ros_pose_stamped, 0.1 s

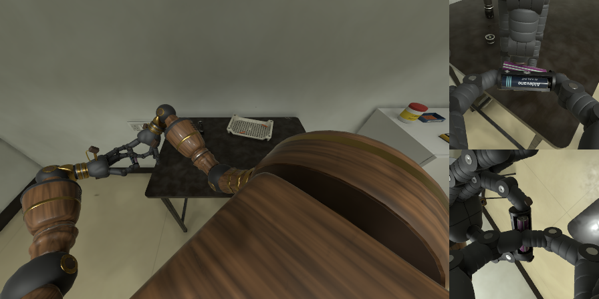R 676 -92 157, 13 75 -65, -9 -64 -76, 0, tips 0 -10 128, 23 96 134, 0 3 130, -23 97 134. L 673 -72 151, -15 -93 -34, -99 16 0, 49, tips 0 36 145, 23 -77 145, 0 -31 146, -23 -77 145. Camera 106 -56 671, 47 -48 -74, -71 -70 0
right_pose: {position: {x: 0.6759, y: -0.0915, z: 0.1575}, orientation: {x: -0.904, y: 0.070, z: -0.041, w: 0.419}}
right_gripper: {position: 0.0000}
right_thumb: {thumb_x: 0.0000, thumb_y: -0.0098, thumb_z: 0.1282}
right_index: {index_x: 0.0230, index_y: 0.0961, index_z: 0.1343}
right_middle: {middle_x: 0.0000, middle_y: 0.0034, middle_z: 0.1297}
right_ring: {ring_x: -0.0230, ring_y: 0.0966, ring_z: 0.1343}
left_pose: {position: {x: 0.6732, y: -0.0725, z: 0.1508}, orientation: {x: 0.530, y: -0.625, z: 0.371, w: 0.437}}
left_gripper: {position: 0.0489}
left_thumb: {thumb_x: 0.0000, thumb_y: 0.0356, thumb_z: 0.1446}
left_index: {index_x: 0.0230, index_y: -0.0775, index_z: 0.1451}
left_middle: {middle_x: 0.0000, middle_y: -0.0310, middle_z: 0.1460}
left_ring: {ring_x: -0.0230, ring_y: -0.0775, ring_z: 0.1451}

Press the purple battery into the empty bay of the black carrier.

right_pose: {position: {x: 0.6752, y: -0.1019, z: 0.1665}, orientation: {x: -0.904, y: 0.070, z: -0.040, w: 0.419}}
right_gripper: {position: 0.0002}
right_thumb: {thumb_x: 0.0000, thumb_y: -0.0069, thumb_z: 0.1265}
right_index: {index_x: 0.0230, index_y: 0.0956, index_z: 0.1349}
right_middle: {middle_x: 0.0000, middle_y: -0.0009, middle_z: 0.1273}
right_ring: {ring_x: -0.0230, ring_y: 0.0969, ring_z: 0.1340}
left_pose: {position: {x: 0.6735, y: -0.0737, z: 0.1522}, orientation: {x: 0.529, y: -0.625, z: 0.372, w: 0.437}}
left_gripper: {position: 0.0338}
left_thumb: {thumb_x: 0.0000, thumb_y: 0.0089, thumb_z: 0.1368}
left_index: {index_x: 0.0230, index_y: -0.0771, index_z: 0.1453}
left_middle: {middle_x: 0.0000, middle_y: 0.0042, middle_z: 0.1329}
left_ring: {ring_x: -0.0230, ring_y: -0.0771, ring_z: 0.1453}
